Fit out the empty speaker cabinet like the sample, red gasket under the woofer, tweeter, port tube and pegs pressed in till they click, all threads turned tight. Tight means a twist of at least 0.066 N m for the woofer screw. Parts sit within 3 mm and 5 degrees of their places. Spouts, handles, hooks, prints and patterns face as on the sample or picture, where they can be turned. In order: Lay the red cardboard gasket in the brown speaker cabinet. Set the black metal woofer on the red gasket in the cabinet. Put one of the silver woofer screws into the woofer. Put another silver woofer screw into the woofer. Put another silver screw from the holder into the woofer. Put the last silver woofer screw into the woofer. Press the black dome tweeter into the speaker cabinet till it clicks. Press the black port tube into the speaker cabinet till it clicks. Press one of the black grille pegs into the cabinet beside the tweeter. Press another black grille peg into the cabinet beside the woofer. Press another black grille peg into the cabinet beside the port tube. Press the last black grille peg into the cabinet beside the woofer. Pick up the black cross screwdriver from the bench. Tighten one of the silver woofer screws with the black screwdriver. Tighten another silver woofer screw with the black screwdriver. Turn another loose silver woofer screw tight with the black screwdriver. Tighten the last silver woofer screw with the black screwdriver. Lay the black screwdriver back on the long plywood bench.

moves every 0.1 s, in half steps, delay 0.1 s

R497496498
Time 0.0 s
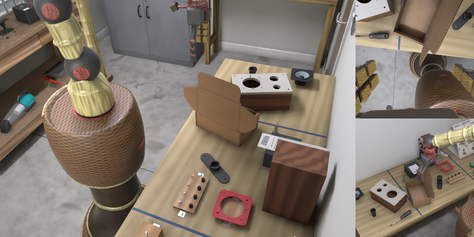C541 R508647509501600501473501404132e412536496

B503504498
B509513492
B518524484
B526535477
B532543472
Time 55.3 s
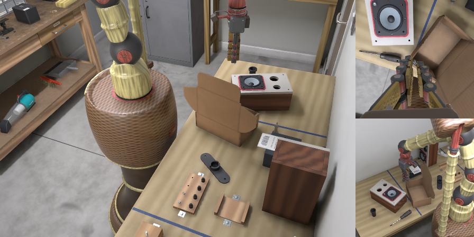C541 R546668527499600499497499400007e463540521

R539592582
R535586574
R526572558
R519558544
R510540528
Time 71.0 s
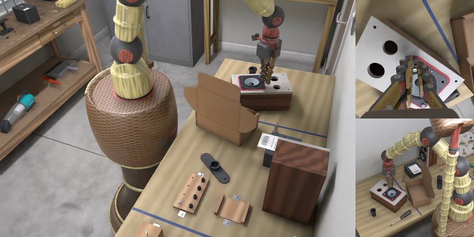C541 R578695527500600500417500444007e498558522

hold
hold
hold
R497504501
R496510499
R497512498
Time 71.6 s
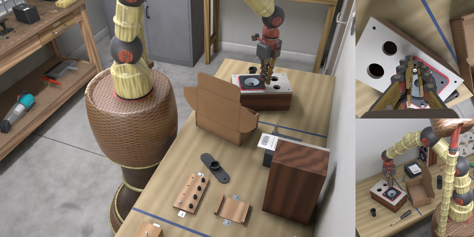C541 R578696526500600500417500444007e499558522

R497508498
R497508498
R496508499
R497508501
R497508501
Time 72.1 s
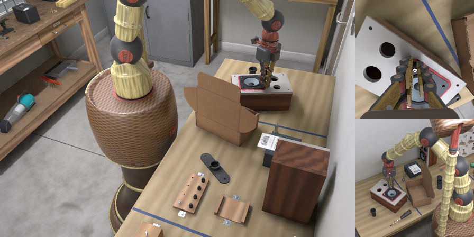C541 R578699526500600500417500444007e500559522

hold
hold
R496502499500538500500
R492500497500574500500
R492500497498590499500
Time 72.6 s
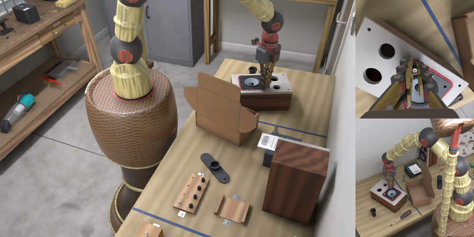C541 R577700526500600500408500460007e500560522

R491500499498584499510
R494500498500554500507
hold
hold
hold
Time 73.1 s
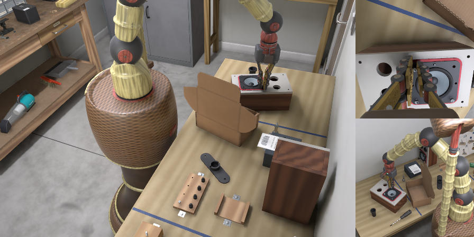C541 R577700526500600500400500507009e500559522

hold
hold
hold
R496482499
R497466498
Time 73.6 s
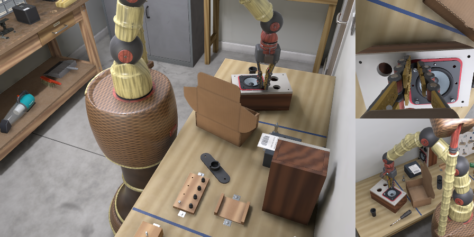C541 R577700526500600500400500507014e499559522

R499458487
R499464473
R503472442
R507480413
R508484385500488500500
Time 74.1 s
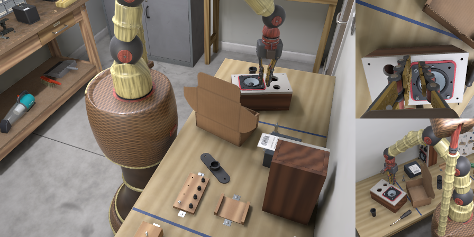C541 R578692517500600500400500507014e496556517

R507484367499472502500
R504484361499462502500
R503486360498458499500
R498486359498456499500
R491486359498456499500
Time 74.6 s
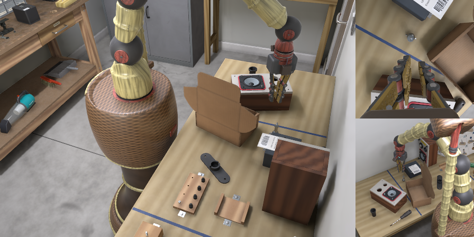C541 R580689482500600501402500478014e497558501

R478488360498456499500
R463492365497456501500
R438496377497456501500
R417502391498456499500
R392512413500456500500
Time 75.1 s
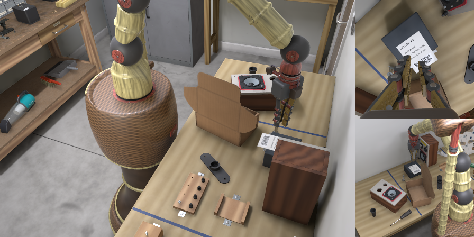C541 R570688446500600501419500442014e492558487

R377520432499456502500
R370528446497456501500
R370532454497454501500
R369536458499454502500
R370540456499456502500
